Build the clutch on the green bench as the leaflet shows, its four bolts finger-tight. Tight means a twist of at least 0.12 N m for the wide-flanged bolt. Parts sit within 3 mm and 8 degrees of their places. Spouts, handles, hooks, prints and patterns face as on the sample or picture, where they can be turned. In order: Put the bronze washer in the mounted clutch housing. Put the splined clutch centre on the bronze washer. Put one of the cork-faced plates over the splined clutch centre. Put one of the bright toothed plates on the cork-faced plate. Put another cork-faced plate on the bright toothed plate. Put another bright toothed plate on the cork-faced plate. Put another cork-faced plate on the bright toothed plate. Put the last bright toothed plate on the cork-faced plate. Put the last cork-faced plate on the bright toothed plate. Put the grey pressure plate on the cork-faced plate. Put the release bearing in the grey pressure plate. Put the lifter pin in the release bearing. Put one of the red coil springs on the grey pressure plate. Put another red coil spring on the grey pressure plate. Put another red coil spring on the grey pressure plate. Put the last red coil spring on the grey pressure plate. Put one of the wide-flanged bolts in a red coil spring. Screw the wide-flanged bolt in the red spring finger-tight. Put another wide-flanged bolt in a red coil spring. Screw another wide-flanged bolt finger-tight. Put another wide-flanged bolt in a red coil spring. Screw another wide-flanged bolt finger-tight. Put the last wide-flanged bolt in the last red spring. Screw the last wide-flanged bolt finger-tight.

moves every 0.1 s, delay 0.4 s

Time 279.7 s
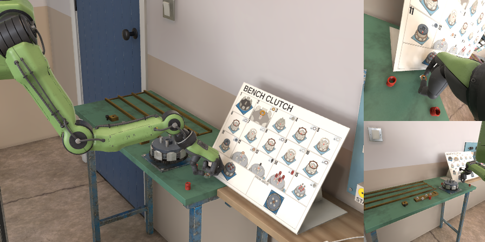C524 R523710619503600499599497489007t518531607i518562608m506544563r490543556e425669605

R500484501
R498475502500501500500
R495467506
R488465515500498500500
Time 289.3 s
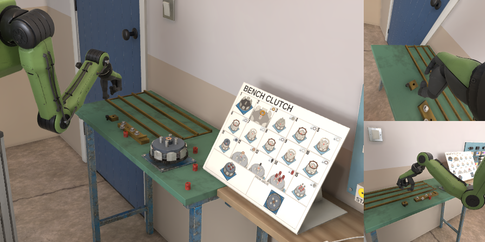C524 R430688742501600503535496594012t517528607i518566608m506543574r490540566e394677661

hold
hold
R500504500
R500510499
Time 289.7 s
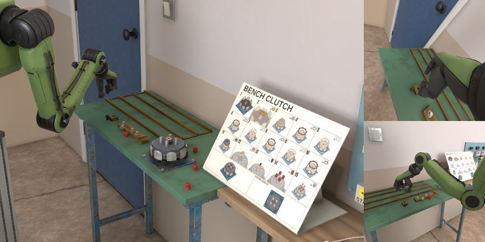C524 R426688744501600503532496595012t517528607i518566608m506543574r490540566e393677663

R501520498500501500500
R502529498500502500500
R502535498500502500500
R502536498500502500500
R501529498
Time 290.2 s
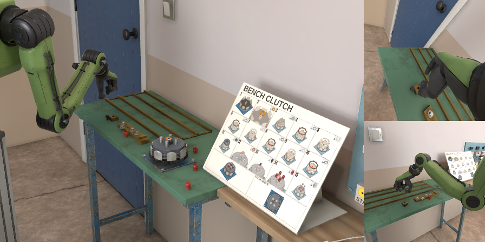C524 R427690744501600503532496595012t517528607i518566608m506543574r490540566e392677662

R500521499
R500514500
R500510500
hold
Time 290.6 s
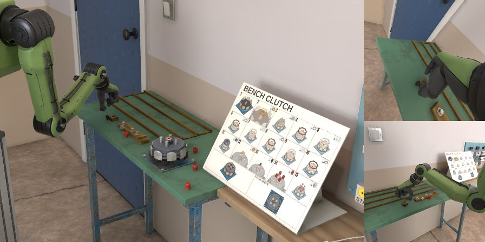C524 R427704744501600503535497594012t517528607i518566608m506543574r490540566e391679656

hold
R500500500
hold
Rt500504500i500496500
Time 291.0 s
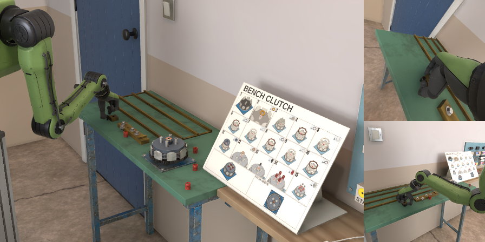C524 R427711743501600503535497594012t517528607i518566608m506543574r490540566e391679654

Rt500505500i500495500
R500501500i501495500
Ri501495500
Ri501495500
Rt501502500i499500500
Rt501499499i500499499
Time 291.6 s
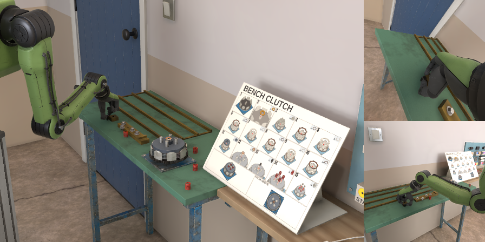C524 R427711743501600503535496594007t517531607i518563608m506543574r490540566e391679654

Rt500501498i500497498m500500499r500500499
Rt500502498i501496498m500500497r500500497
Rt500503499i501496499
Rm500500497r500500497
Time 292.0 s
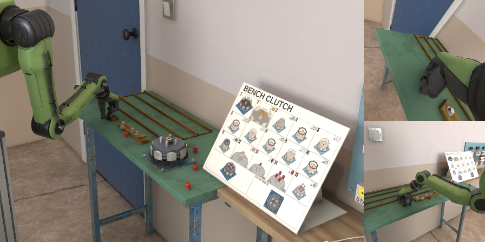C524 R427711743501600503535496594003t517533607i518558608m506543574r490540566e391679654

Rm500500497r500500497
Rt500501500i500497499m500500497
Rm500500497r500501498
R500500500m500501498
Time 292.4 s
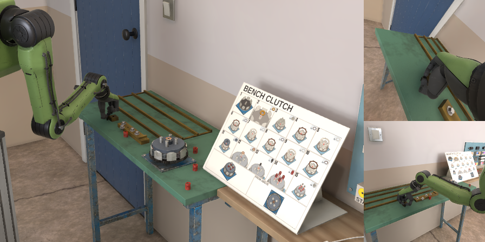C524 R427711743501600503535496594002t518534606i519558607m506543572r490540564e390679654

R500499500t500501499r500501499
R500497500
R500496500
R500496500t500502499i501496498
